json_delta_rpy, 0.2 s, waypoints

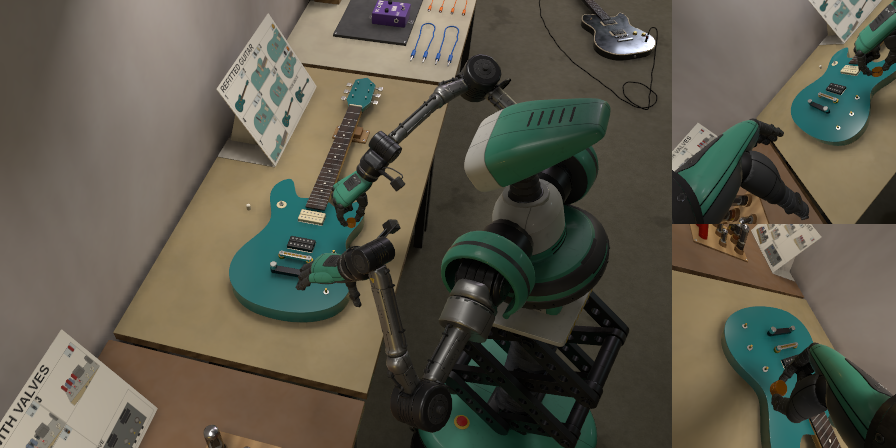R 477 132 136, 0 -2 -100, 53 85 -2, 10, tips 15 28 124, 15 61 126, 7 45 63, -10 43 56, -22 42 51. L 337 415 258, 0 0 -100, -100 0 0, 96, tips 15 12 123, 21 -106 124, 4 -106 125, -13 -107 122, -28 -104 102. Base. Camera -168 1114 1400, 39 -55 -74, -83 -55 -3

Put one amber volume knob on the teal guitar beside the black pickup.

{"right": {"position": {"x": 16.0, "y": 46.9, "z": -17.4}, "rotation": {"roll": 0.7, "pitch": -0.7, "yaw": -9.0}, "grip": 0.00, "thumb": {"thumb_x": 1.1, "thumb_y": 9.1, "thumb_z": -2.2}, "index": {"index_x": 1.0, "index_y": -8.0, "index_z": -2.7}, "middle": {"middle_x": 0.0, "middle_y": 0.0, "middle_z": -0.1}, "ring": {"ring_x": -0.5, "ring_y": -0.5, "ring_z": 0.7}, "little": {"little_x": 0.4, "little_y": 0.0, "little_z": -0.1}}, "left": {"position": {"x": 0.2, "y": 0.0, "z": -0.3}, "rotation": {"roll": -0.1, "pitch": 0.0, "yaw": 0.0}}}
